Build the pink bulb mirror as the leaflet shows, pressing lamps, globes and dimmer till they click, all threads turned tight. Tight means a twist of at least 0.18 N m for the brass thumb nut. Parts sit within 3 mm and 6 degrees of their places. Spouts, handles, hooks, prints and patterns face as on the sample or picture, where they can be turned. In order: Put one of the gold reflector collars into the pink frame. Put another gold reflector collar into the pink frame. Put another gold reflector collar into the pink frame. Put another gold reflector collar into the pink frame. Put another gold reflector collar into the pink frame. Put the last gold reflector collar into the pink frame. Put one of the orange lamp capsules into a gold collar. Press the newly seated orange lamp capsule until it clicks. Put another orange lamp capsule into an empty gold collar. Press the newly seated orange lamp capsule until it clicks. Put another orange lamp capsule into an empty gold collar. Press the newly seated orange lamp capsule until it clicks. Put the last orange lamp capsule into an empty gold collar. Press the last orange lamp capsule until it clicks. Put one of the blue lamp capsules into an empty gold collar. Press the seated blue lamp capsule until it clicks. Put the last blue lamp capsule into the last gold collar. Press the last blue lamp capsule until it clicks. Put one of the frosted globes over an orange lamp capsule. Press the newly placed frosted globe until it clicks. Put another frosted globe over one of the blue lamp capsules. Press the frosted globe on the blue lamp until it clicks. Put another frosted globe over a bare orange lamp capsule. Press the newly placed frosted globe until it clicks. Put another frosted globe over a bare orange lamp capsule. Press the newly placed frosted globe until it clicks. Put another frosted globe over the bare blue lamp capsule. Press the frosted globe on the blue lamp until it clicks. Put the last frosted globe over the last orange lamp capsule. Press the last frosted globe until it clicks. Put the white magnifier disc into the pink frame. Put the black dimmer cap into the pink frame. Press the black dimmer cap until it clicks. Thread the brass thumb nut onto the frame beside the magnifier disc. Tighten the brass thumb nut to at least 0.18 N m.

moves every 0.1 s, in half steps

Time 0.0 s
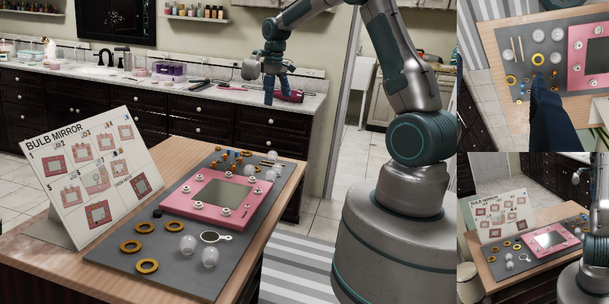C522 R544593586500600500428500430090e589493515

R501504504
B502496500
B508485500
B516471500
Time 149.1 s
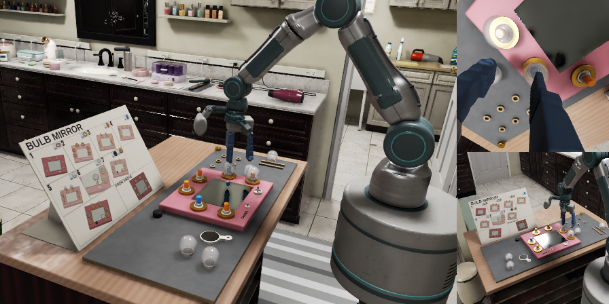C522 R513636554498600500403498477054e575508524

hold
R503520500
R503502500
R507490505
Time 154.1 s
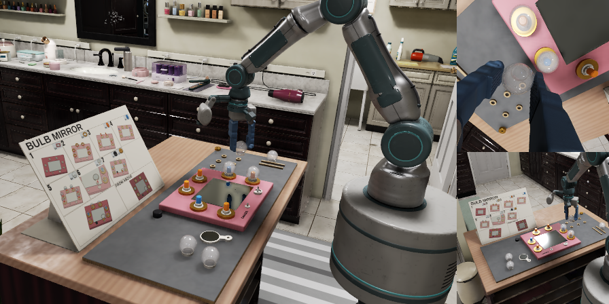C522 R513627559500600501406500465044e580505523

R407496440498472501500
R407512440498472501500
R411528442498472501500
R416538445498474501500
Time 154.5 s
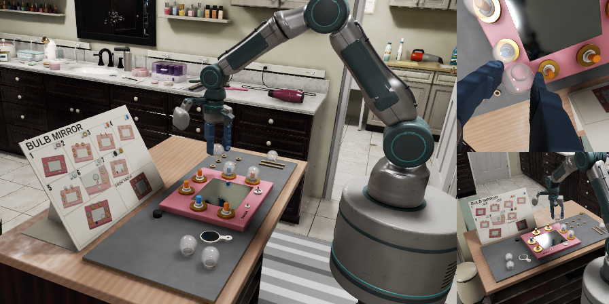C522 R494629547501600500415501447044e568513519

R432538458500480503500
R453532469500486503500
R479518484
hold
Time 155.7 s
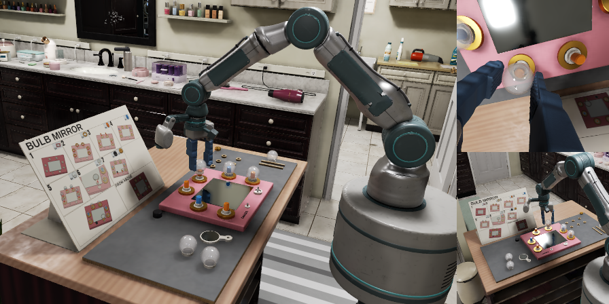C522 R482640541500600500421500438044e558522518

R503520500
R503514500
R503512500
R504514499
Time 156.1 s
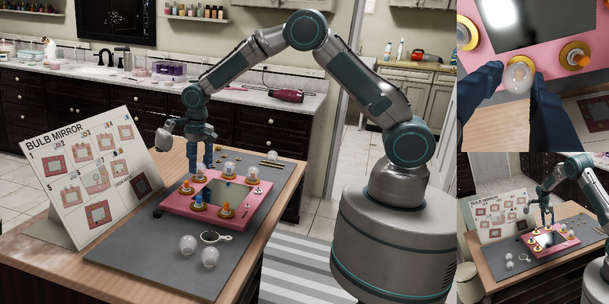C522 R482642541500600500421500438044e556523518

R504516499
hold
hold
R504506499
R506498498
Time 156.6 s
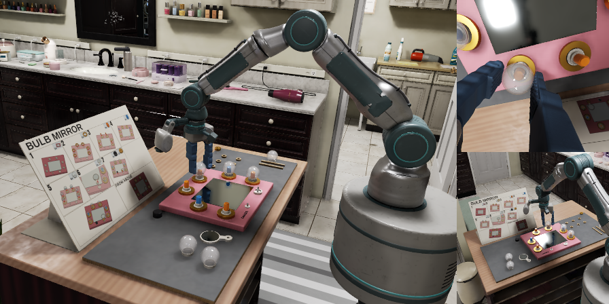C522 R482642541500600500421501438044e556523518

hold
hold
R503504500
R503508500
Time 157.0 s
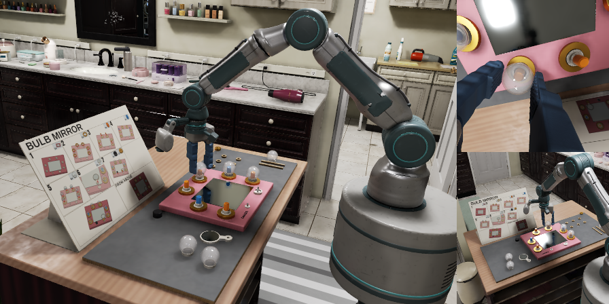C522 R483642540500600500421500438044e557523518

R503510500
R503510500
hold
hold
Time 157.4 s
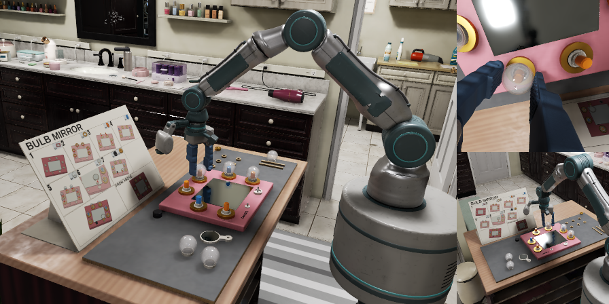C522 R483644541500600500421500438044e556523518

hold
hold
R503502500500500500510
hold
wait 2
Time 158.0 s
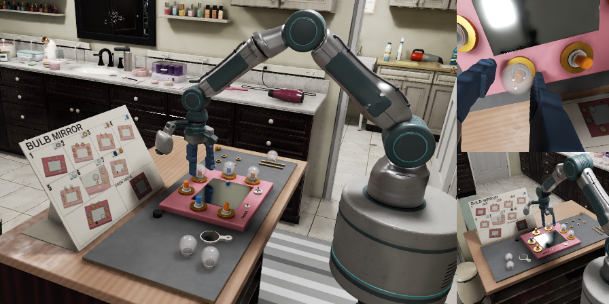C522 R483644541500600500421500438054e556524518

hold
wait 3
R504500499
hold
hold
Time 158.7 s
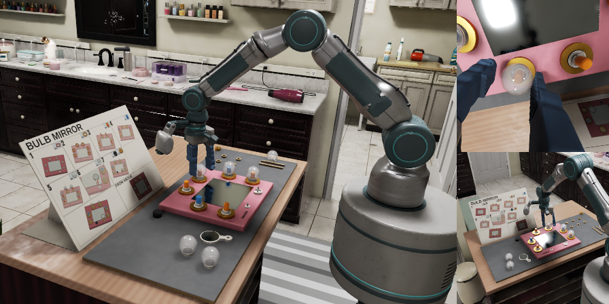C522 R483644540500600500421500438054e556523518

hold
R502500499
R499498498
R500482497
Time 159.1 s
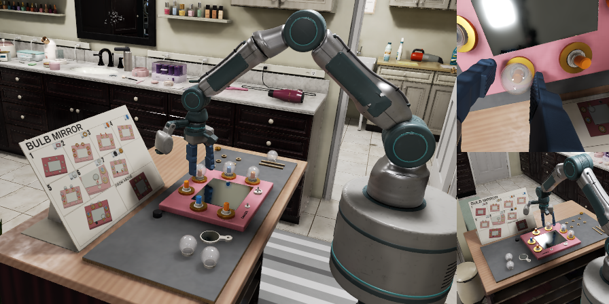C522 R482643540500600500421500438054e556523518

R502464499
R503454500
R505458503
R524476519
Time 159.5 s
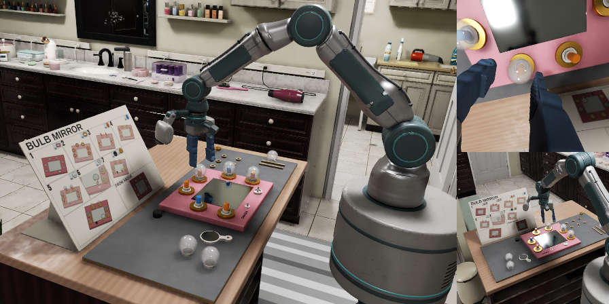C522 R483635541500600500421500438054e559520517

R541492533
R538510528
R518520511
R503530500
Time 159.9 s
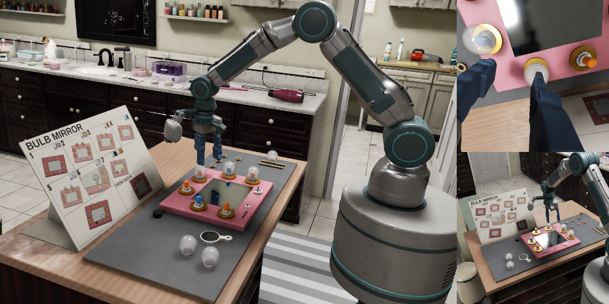C522 R488636545499600500421500438054e562518520

R500536497
R502538499
hold
hold
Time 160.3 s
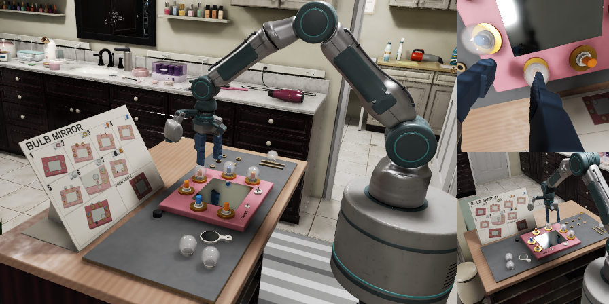C522 R488636545499600500421499438054e561518520

R502518499
R503502500
R510490505502498499500
R521480516
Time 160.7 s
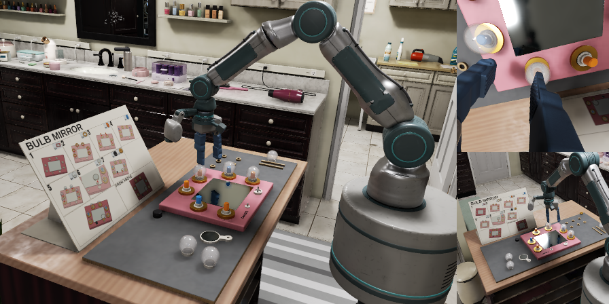C522 R489635546500600500422500438054e562518520

R543470532500496500500
R562468547500494500500
R573476561500490500500
R581488570500490500500
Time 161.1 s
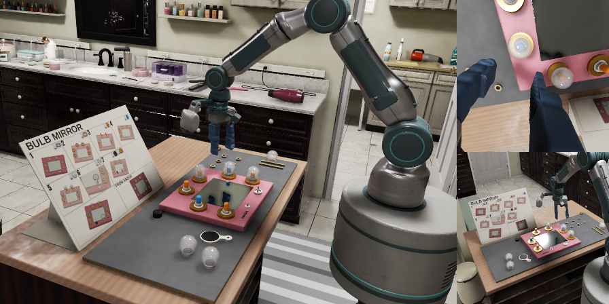C522 R499630555499600500425499434054e571511523

R585498575502490499500
R585504575502490499500
R585508572502490499500
R587510573502492499500
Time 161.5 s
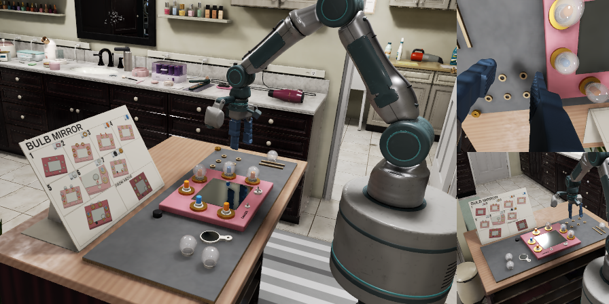C522 R519630572499600500430499428054e579508529

R587512573502492499500
R585516572500490500500
R584520570500490500500
R584522573502490499500
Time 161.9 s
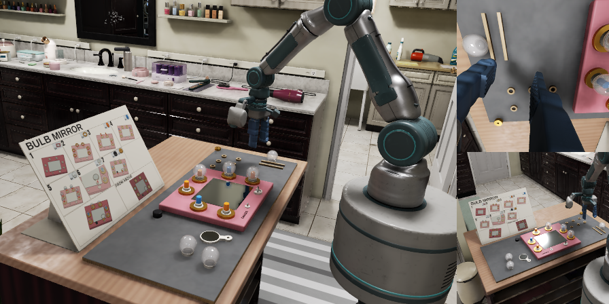C522 R536633587499600499435499424054e587507537

R582528572502492499500
R579532567502492499500
R564530553502492499500
R547522539
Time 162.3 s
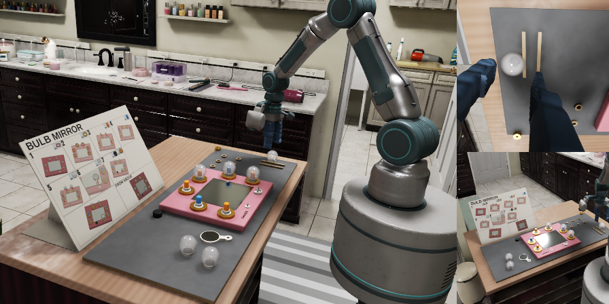C522 R550639599499600499440499420054e592509545

R524512519502498499500
hold
R500502497
hold
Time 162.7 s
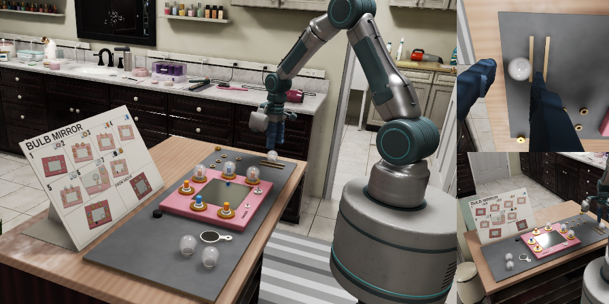C522 R552640601499600500440499420054e593510547

hold
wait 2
R497502497
hold
hold
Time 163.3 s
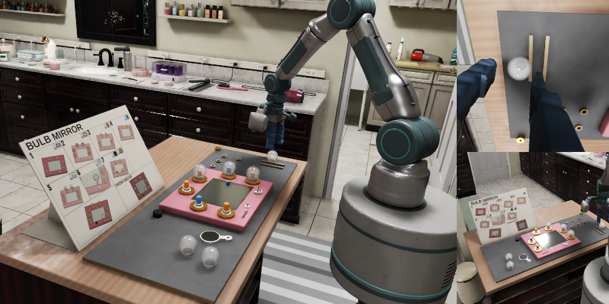C522 R552640601500600500440500420054e592510547

hold
R500518497
R502536499
R500552500
R501552502
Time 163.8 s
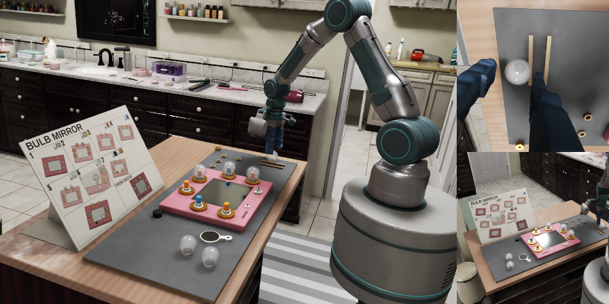C522 R552646601500600500440500420054e590513550

R503540500
R504522502
hold
hold
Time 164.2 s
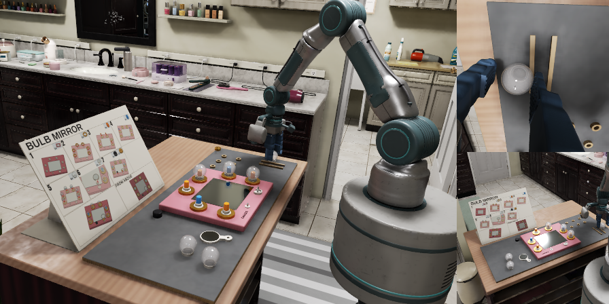C522 R552652602500600500440500420054e589515553

R500502497500500500484
hold
hold
R502500499
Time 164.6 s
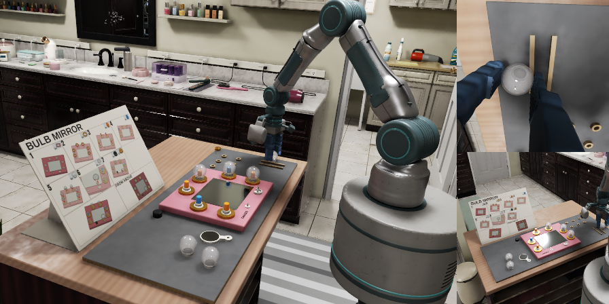C522 R552652602500600500440499420043e589516553

hold
hold
R502500499502500499493
R502500499502500499504
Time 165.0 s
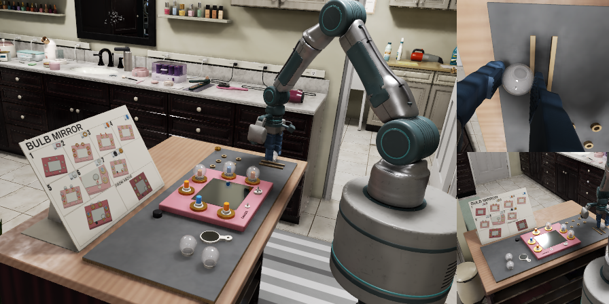C522 R552652602500600500440500420043e589516553

R500502497500500500500
R500502497
hold
hold
hold
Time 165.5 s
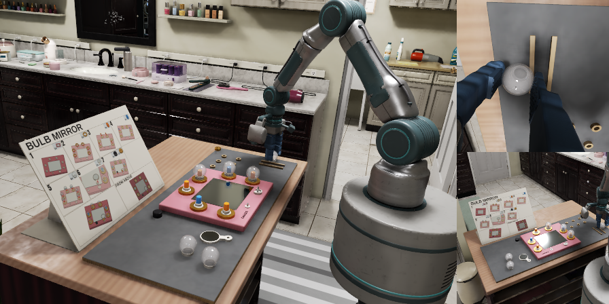C522 R552652602500600500440500420043e588516553

R500478497
R498452494
R488424484500496500500
R478412471500492500500
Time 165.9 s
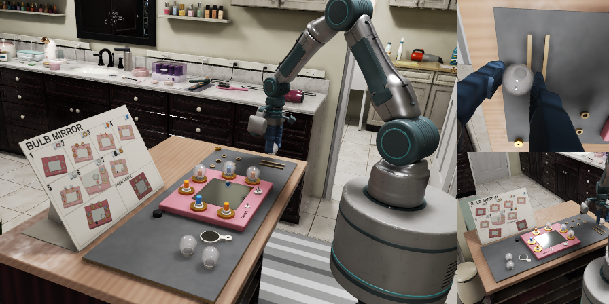C522 R551641600500600500442500419043e591511548

R461416452500490500500
R447432435500486500500
R436452423499482498500
R431464417499480498500
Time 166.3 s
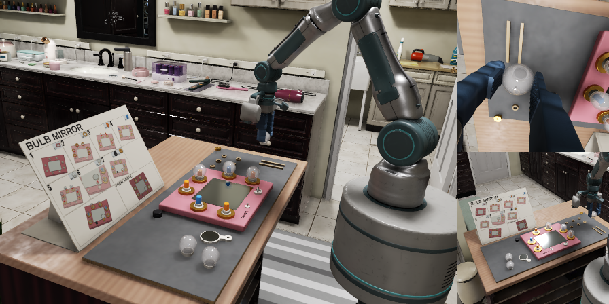C522 R539627587500600500451501413043e592504536

R429476414498480501500
R427482412498480501500
R427490412498480501500
R426494411498480501500
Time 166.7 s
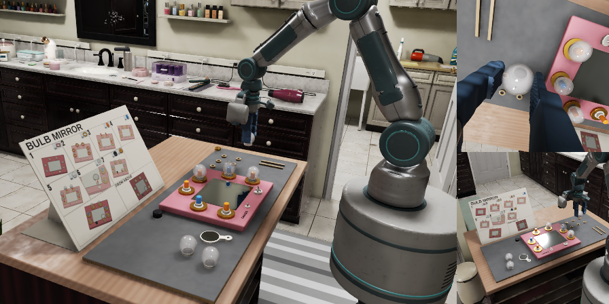C522 R524624569501600500464501407043e587503527

R426498411498480501500
R426500411498480501500
R427504412498480501500
R427508412498480501500
